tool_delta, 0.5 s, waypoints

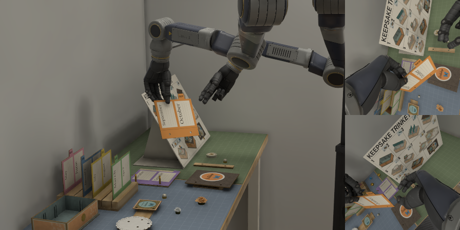R 103 421 1931, -56 61 -56, -28 50 82, 16, tips 15 31 124, 24 62 125, 6 62 125, -10 40 66, -21 39 60. L -30 408 1842, 19 90 -39, 41 -43 -80, 0, tips 16 -41 124, 22 -53 125, 5 -52 124, -12 -49 121, -28 -51 109. Base. Camera 678, -1 24 97, 100 2 0

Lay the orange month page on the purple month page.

R507491510504499491501t500499500i500501500m500500500r500500500l500500500 L514485530497500505500t500483493i499510496m500504498r500502499l500499500 B500500500
